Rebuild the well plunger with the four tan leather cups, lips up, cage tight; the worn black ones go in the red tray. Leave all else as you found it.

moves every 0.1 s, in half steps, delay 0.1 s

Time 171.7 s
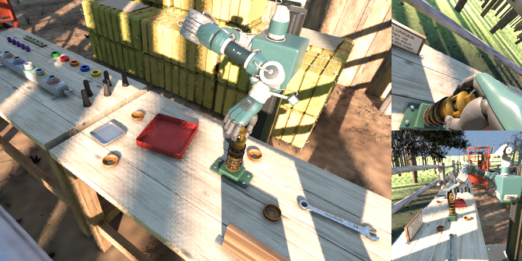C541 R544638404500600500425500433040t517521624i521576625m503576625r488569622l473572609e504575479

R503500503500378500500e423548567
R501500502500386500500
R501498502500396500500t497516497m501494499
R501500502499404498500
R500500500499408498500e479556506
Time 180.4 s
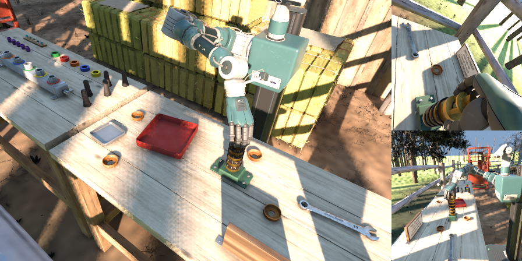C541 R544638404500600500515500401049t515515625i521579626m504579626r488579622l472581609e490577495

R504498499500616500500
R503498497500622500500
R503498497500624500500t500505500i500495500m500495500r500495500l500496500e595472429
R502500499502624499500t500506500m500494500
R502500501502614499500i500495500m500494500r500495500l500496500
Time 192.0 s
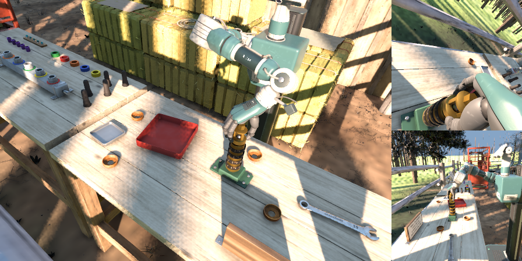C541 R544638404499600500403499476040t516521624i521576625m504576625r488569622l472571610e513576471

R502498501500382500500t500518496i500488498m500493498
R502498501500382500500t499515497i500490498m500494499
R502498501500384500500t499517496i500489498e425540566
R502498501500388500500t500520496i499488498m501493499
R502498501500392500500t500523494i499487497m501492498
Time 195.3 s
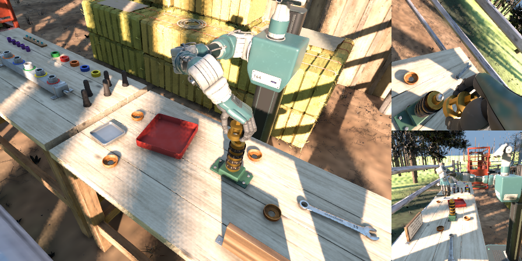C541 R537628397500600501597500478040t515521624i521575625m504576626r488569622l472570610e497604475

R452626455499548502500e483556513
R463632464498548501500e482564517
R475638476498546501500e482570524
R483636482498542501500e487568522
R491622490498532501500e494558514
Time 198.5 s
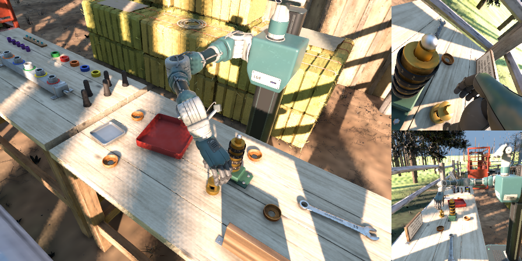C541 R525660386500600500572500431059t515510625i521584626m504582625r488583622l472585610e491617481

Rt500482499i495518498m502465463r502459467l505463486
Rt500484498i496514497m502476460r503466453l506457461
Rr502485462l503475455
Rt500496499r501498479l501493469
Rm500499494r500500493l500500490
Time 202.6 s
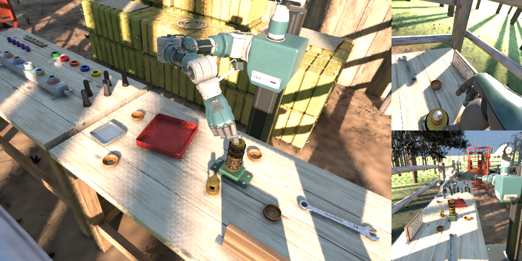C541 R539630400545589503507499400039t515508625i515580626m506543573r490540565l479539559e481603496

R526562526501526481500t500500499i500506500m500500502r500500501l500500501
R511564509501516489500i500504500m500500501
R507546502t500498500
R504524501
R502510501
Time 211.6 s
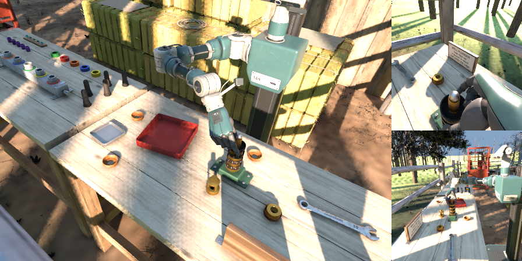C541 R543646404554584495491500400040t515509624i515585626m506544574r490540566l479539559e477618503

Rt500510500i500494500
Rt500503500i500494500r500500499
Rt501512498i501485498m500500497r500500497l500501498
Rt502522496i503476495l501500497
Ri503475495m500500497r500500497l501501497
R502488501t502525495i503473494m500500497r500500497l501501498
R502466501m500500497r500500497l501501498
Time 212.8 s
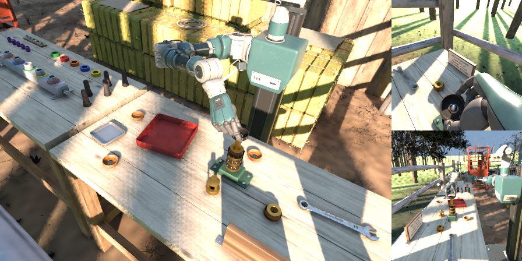C541 R543630405554584495491500400032t515514624i516579625m506544566r490540559l479540553e477611502

R438480569500492500500e475504575
R424504587500488500500t501525495m500501498r500501499l500501499e472518597
R418524595500486500500
R420538594502486499500
R421550592502484499500r499501499
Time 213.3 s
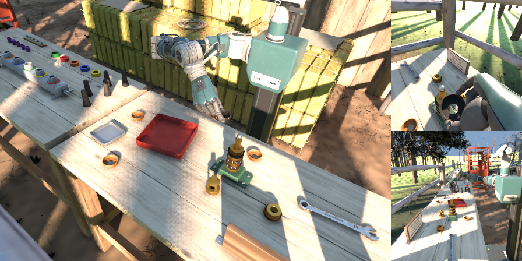C541 R527626422554584498498499400033t515514624i516579625m506545563r490542557l478542551e472612521

R424558587500484500500
R426566585500484500500
R429576582502484501500
R434584576502484501500
R445592565501486502500e511516557
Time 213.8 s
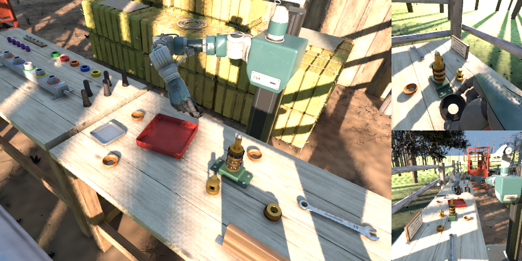C541 R506641443554584506511500401033t515514624i516579625m506545563r490542556l478542551e471620545

R456598551500488500500e510514545
R470590535500492500500
R484574519500494500500
R496546507501496502500
R501522502
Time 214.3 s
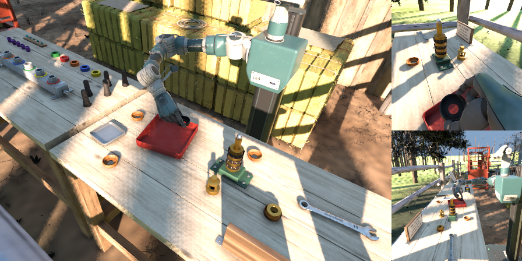C541 R496663455554584511520500402033t515514624i516579625m506545563r490542556l478542551e473625555

hold
hold
hold
R502516501
R502532501
R504546501
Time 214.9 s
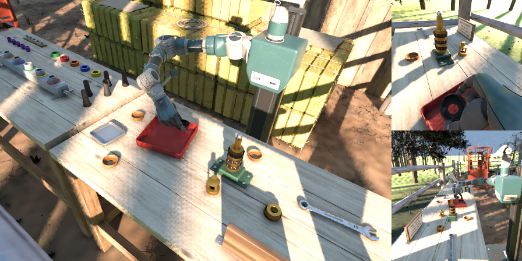C541 R495668455553584511521500402033t515514624i516579625m506545563r490542556l478542551e473626555

R502544499t503525495r500501500
R502538499
R502526499
R504514499
hold
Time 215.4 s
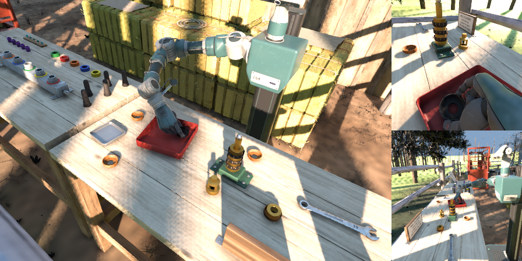C541 R496678455553584511521500402033t516514625i516579625m506545563r490543556l478542551e474629554

hold
R502498501
hold
Rt501513498i501487498
R502498499500502500500t499500500i500499500
Rt500499500i500501500
R502498501500502500500t500499500i500502500
Rt500499500i500502500
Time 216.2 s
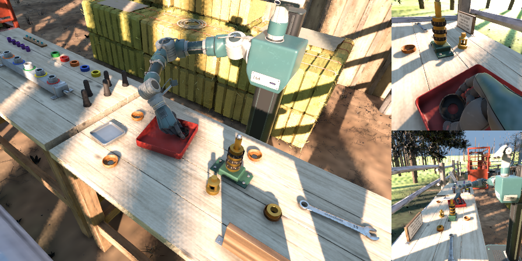C541 R495678455553584511520500402036t516512625i516581625m506545563r490543556l478542551e474629555

Rt500498500i500502500
R502484499t500494500i500505500m500499504r500498503l501498502
R502460499500502500500t500495500i500504500m500499506r500497504l500499503
R512430491t500497500m500500506r500498506l500498506
R525408477500506500500m500500506l500499504
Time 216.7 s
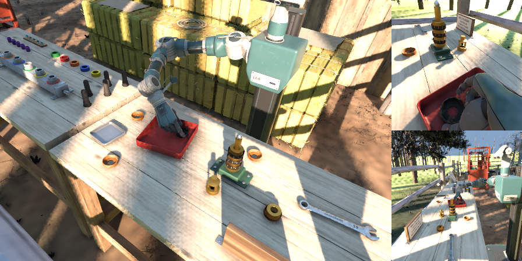C541 R495673455554584510519500402043t516507625i516586625m506544568r490540559l478540554e474628555

R542396457500508500500t499501500m500499505e490474470
R557394441500510500500t499501500m500499504r500500502l501500502e487474454
R569400427500512500500t500504500i500496500r500500503l501500503e487476435
R576404421500514500500t500505500i500494500l501500502e488476425
R579410416500516500500t500501500i499498500
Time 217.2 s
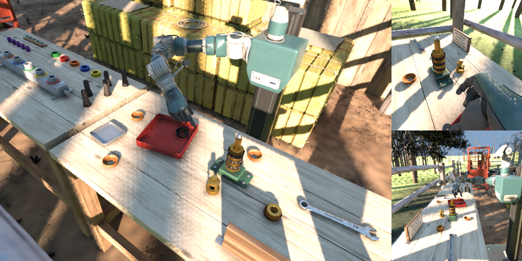C541 R508648442554584506511500401040t515509625i516584625m506543574r490540565l479539559e472622547

R581416416500516500500t500503500i500496500
R584426411498516501500t500500499i500501500
R587432408498516499500t500500499
R588448405499514498500t500499500
R588468405500512500500e526464391
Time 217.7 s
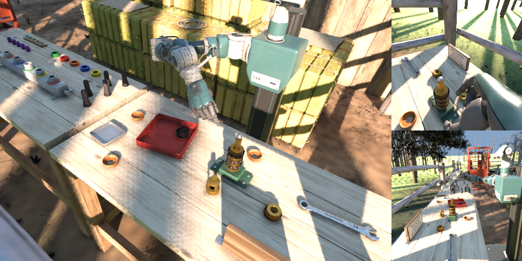C541 R528629420555584499498500400037t515511624i515582625m506543574r490540566l479539559e472615522

R579504416500510500500e527478410
R558540439498510501500
R532576466
R513594488
R506592498
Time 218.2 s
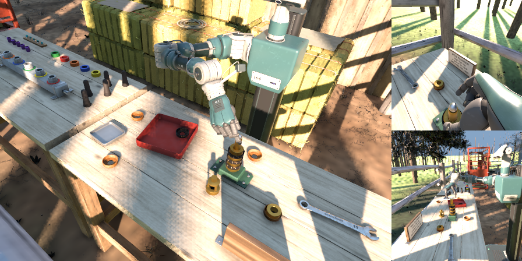C541 R543637404554584496491500400037t515511624i515583625m506543574r490540566l479539559e477612503

R502570501
R502542499e499516504
hold
hold
R502498501
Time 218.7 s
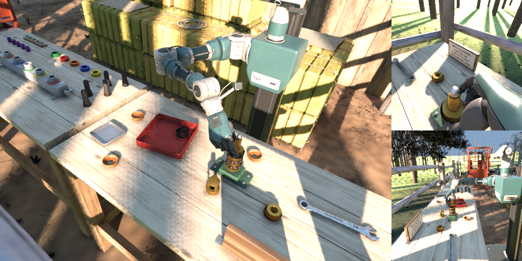C541 R543649404554584495491500400037t515511624i515583625m506543574r490540566l479539559e477620504

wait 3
Rt500506500i500495500
Rt500512500i500489500
Rt500512500i500488500
Rt500501500i500498500
Rt501508498i501490498m500500498r500500499l500500499
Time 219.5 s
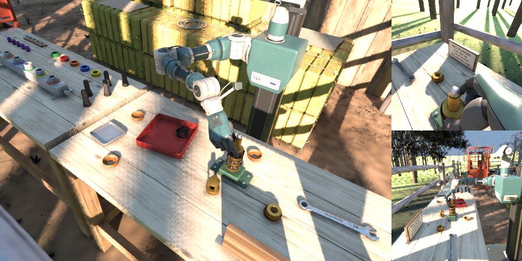C541 R543649404554584495491500400027t515518625i515576626m506543574r490540566l479539559e477619504

Rt501518496i502481496m500500497r500500497l500500497
Rt502522495i503477494m500500497
Rm500500497r500500497l501501497
R504486501t502525494i503475493m500500497r500500497
R504462501m500500497l501501498
R504428501m500500497r500500497l500500498
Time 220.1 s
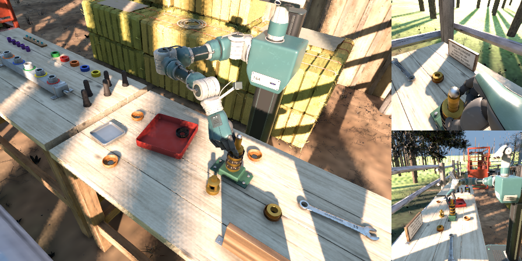C541 R543648404554584495491500400025t514519624i515575625m506543569r490540561l479540555e477619504

R502400501
R505390503m500500497r500501497l500500498
R505396505e504448493
R518430514
R539472531t504525494i503476494m500501498r500501499l500501499
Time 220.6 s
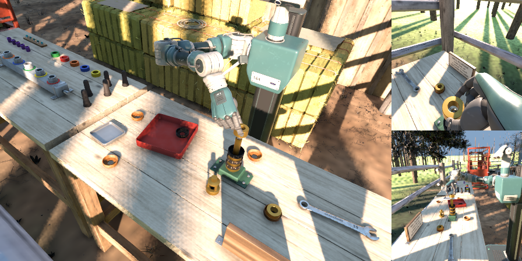C541 R543625405554584495491500400025t514519624i515574625m507543565r490541557l479540552e478609502

R563524549
R574564559
R574592559m500501499r499501499l500501499
R566610552
R555618541e498554507
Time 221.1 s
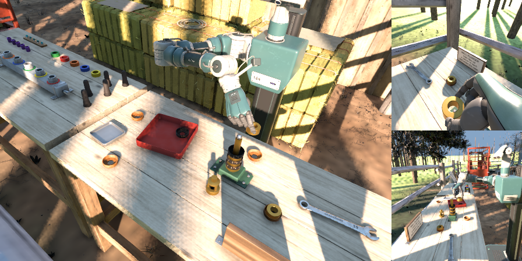C541 R558637417554584495491500400025t515519624i515574625m506545563r490542556l478542551e477611504

R541622530
R526606520
R513584511
R505550505
R502522501
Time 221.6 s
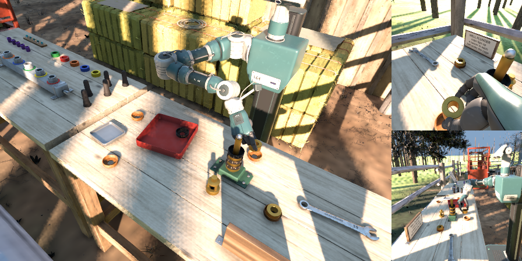C541 R565662423554584495491500400026t515519624i515574625m506545562r489542556l478542551e477625505

hold
hold
R510506506
R518516514
R524532518
R521538515e504524501
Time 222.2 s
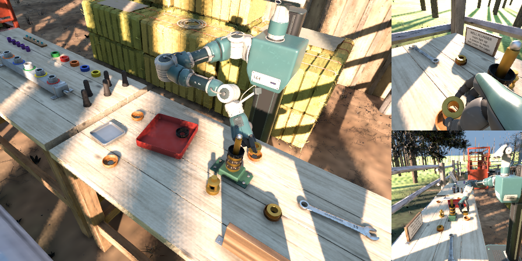C541 R567665425554584495491500400026t515519624i515574625m506545562r489542556l478542551e478629505

R513538509e504520501
R507528504
R502524501500502500500
R502518501
R502510499t502525494r500501500
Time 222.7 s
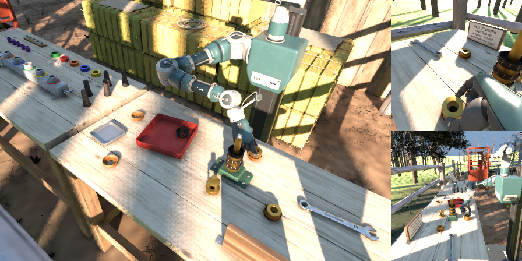C541 R569674427555584495491500400026t515519624i515574625m506545562r489542556l478542551e479634506

hold
hold
hold
R502500501t501513498i502487498
R502498501501502502500t501500500i500499500
Rt500499500i500501500
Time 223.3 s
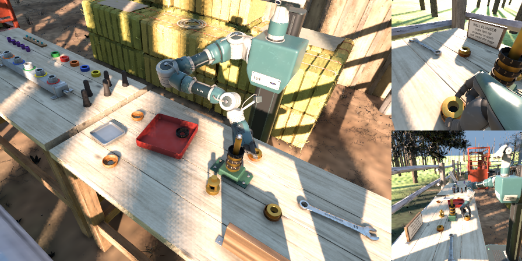C541 R569675427555584495491500400026t515519624i515575625m506545562r490543556l478542551e479635506

R502498501500502500500t500499500i500501500
Rt500499500i500502500
R502496499t500498500i500502500
R502476499t500493500i500506500m500499504r500498503l501498503
R502452499t500494500i500505500m500498507r500499503l500499503
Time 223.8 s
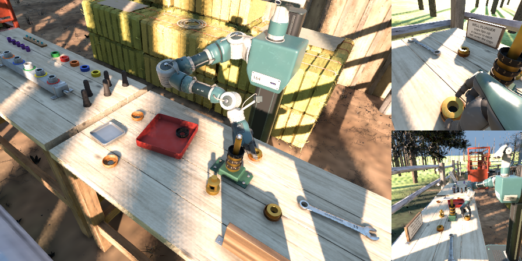C541 R569675427554584494489500401030t515516624i514578625m506545562r490543556l478542551e479635506

R499420498t500497500m500499508r500498506l500499503e491444490
R494396491m500500506r500500504l501497504
R481380482m500500505r500500502l501498504
R470378473t501498500i501502500r500500502
R457380464500498500500t501495500i501505500r500500502l501500502
